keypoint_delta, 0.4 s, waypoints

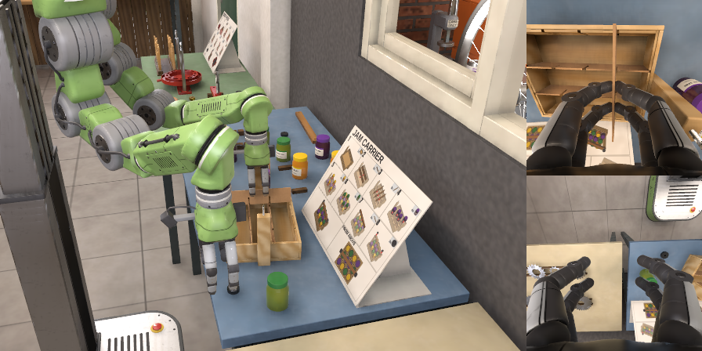R -85 601 737, 0 100 0, -23 0 97, 66, tips 18 -41 147, 18 41 147, -18 41 147, -18 -41 147. L -18 737 1250, 3 100 -6, -6 7 100, 0, tips 19 5 146, 18 -7 145, -18 -7 146, -18 6 146. Base. Camera 841, 0 48 88, 100 1 0

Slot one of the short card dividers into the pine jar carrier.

R500500500498500505500500496t500500500i500500500m500500500r500500500 L499507497502500506502501506t500476485i500536474m500536476r500466476 B500500500
